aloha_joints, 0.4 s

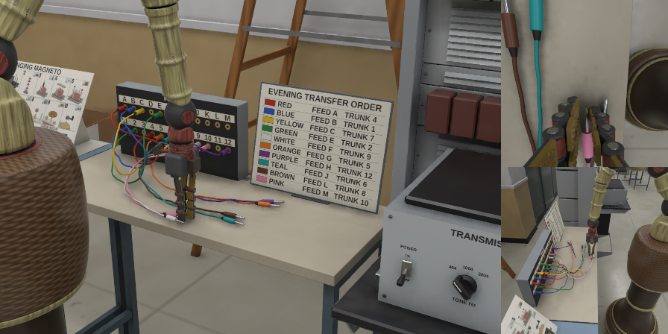R joints 12 36 39 96 3 9 63, 484 -90 23, 0 1 -100, -98 -21 0, 12. Torso joints 425. Base. Camera -638 -1324 803, 70 62 -36, 66 -75 -1
[0.202, 0.622, 0.689, 1.682, 0.053, 0.150, 1.103, 0.09, 0.425, 0.000, 0.000, 0.000]

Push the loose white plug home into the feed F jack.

[0.202, 0.621, 0.688, 1.683, 0.050, 0.152, 1.106, 0.00, 0.425, 0.000, 0.000, 0.000]
